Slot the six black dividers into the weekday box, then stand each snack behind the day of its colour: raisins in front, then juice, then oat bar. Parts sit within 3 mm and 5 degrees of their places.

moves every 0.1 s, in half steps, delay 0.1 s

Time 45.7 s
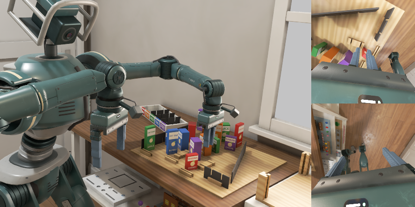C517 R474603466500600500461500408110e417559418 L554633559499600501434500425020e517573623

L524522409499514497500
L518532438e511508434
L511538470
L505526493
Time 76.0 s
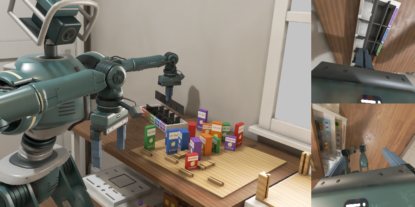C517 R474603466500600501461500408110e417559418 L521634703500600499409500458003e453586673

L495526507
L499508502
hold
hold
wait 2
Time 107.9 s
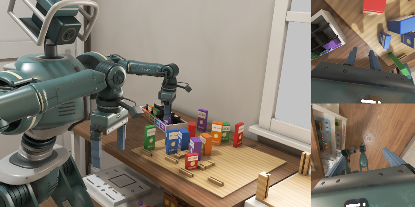C517 R474603466500600500461500408110e417559418 L519635638500600501479500402035e453583673

L516500427498466499500
L514500439498476499500
L508502454500488500500
L504500476500496500500
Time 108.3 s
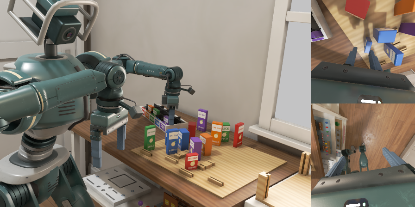C517 R474603466500600501461500408110e417559418 L522635622500600500504500400035e466581670

hold
L500500500
hold
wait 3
L500522500500498500500
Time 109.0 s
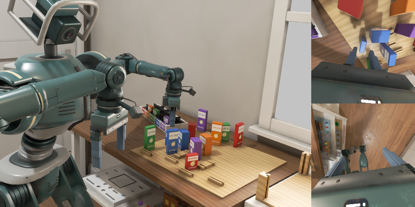C517 R474603466500600501461500408110e417559418 L522635620500600500505500400035e467581670

L499546502
L499552502
L499544502
L500526500
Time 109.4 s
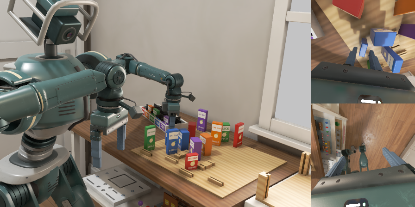C517 R474603466500600500461500408110e417559418 L522643620499600500505500400035e467580670

hold
hold
L500500500500500500482
hold
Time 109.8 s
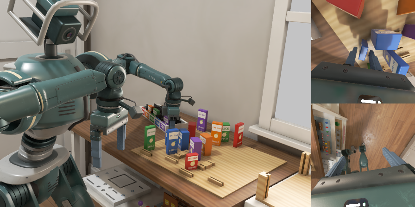C517 R474603466500600501461500408110e417559418 L522646620500600500506500400035e467580670

hold
hold
hold
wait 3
L500474500500500500497
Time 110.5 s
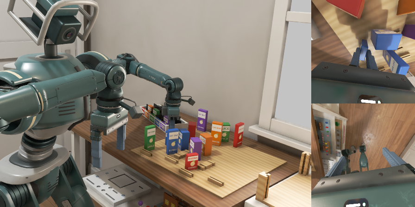C517 R474603466500600501461500408110e417559418 L522646620500600500506500400018e467580670

L499448504500500500496
L498434518500502500508
L494436534500504500500e472514507
L493452544500516500500
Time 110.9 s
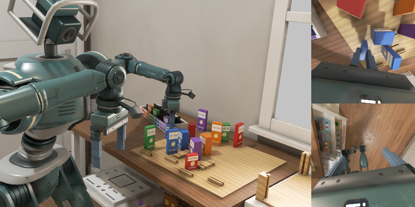C517 R474603466500600501461500408110e417559418 L522635623500600500504500400018e463581671

L493472549500530500500
L494486553502536501500
L492492559502536501500
L491494561500536500500
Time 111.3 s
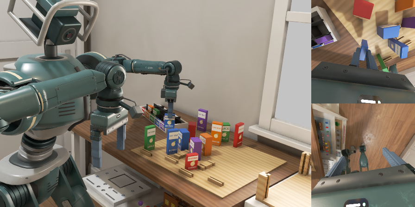C517 R474603466500600501461500408110e417559418 L521629634500600500483500401018e456583672

L490494562500536500500
L492494563500536500500e470510502
L493494561500536500500e472512501
L491494561502536501500e477510500
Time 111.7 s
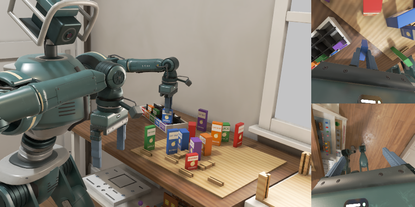C517 R474603466500600501461500408110e417559418 L519628647500600499458499409018e449585673

L491494561502536501500e478500501
L491492561500536500500e476488502
L491492561500538500500e476484502
L493494561500538500500e485490501
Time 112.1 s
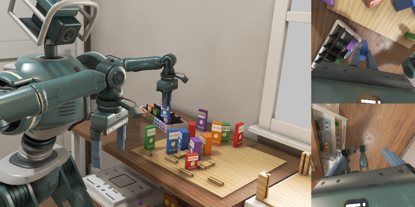C517 R474603466500600501461500408110e417559418 L517627660500600500436499424018e444584673

L493494561500536500500e487498500
L491494561500536500500e487500500
L492496559501536498500e487500500
L492506557502532501500e494500500
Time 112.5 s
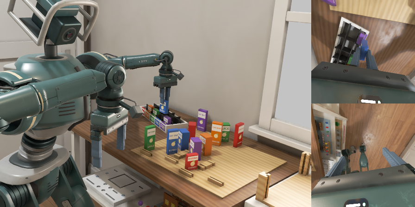C517 R474603466500600501461500408110e417560418 L515625673500600499417499444018e441583673

L492516550502526501500
L495528537500516500500
L496534522
L498524510
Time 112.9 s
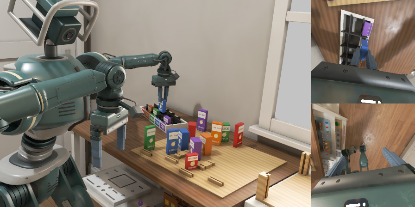C517 R474603466500600500461500408110e417559418 L514630683500600499409499458018e440583673

hold
hold
hold
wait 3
L500520500
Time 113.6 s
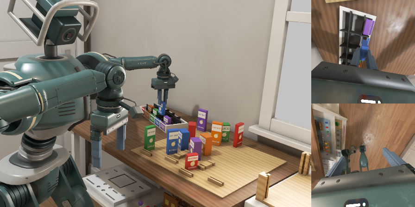C517 R474603466500600501461500408110e417559418 L514632683500600500409500458018e440583673

L502540501
L500554500e496510499
L501556498e503512499
L500546500e498506499
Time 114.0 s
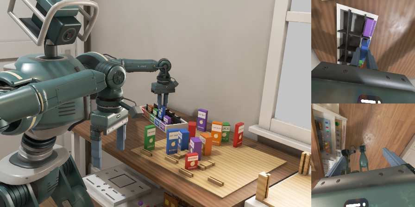C517 R474603466500600501461500408110e417559418 L514641683500600499409499457018e440585673

L500532500e500504500
L500516500
hold
hold
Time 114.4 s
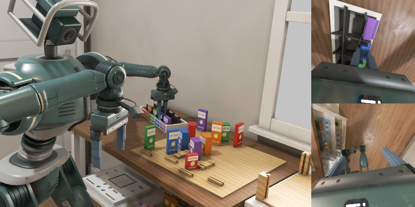C517 R474603466500600500461500408110e417559418 L514646683500600499410500457018e440586673

hold
L500500500500500500511
hold
hold
hold
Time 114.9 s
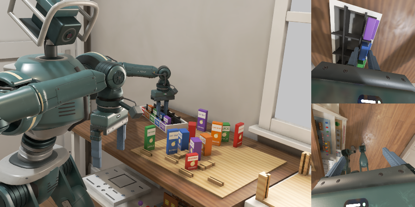C517 R474603466500600500461500408110e417559418 L514646683500600499410500457029e440586673

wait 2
L501474498
L502448494500500500506
L503432480
L507430464500498500500e506500500
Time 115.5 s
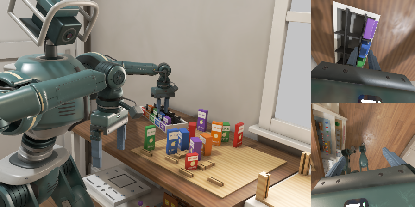C517 R474603466500600500461500408110e417559418 L514641683500600499409500458030e440584673

L513442447500488500500
L516460433500478500500
L517480423500470500500
L518492415500466500500
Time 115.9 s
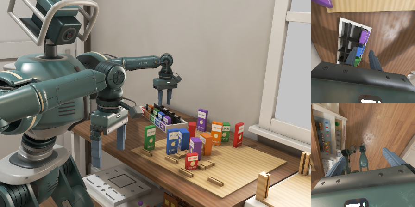C517 R474603466500600500461500408110e417559418 L516629672500600500413500450035e442584673

L519498411499464502500
L521500408497462501500e539500499
L521500408498462499500e544502497
L523500408500464500500
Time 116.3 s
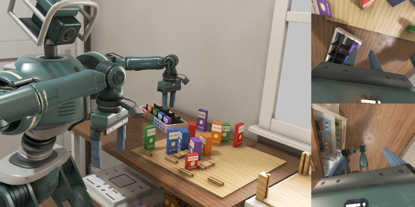C517 R474603466500600500461500408110e417559418 L520628653500600500429500429035e449583673

L523500408500464500500
L521500408498462499500
L518500409498462499500
L518500409500462500500
